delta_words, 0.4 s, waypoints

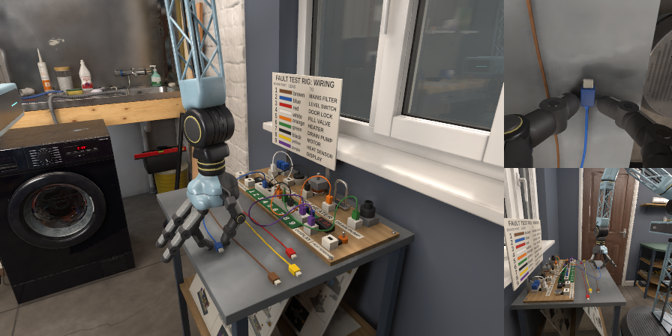R -93 423 624, 0 100 0, -90 0 -44, 19, tips 0 -22 175, 30 125 157, 0 20 178, -30 124 157. Base. Camera 447, -1 36 93, 100 2 0

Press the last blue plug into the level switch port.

R left 1 down 3 tipaway 0 close 19t500503500i500498501m500494499r500499501 B500500500
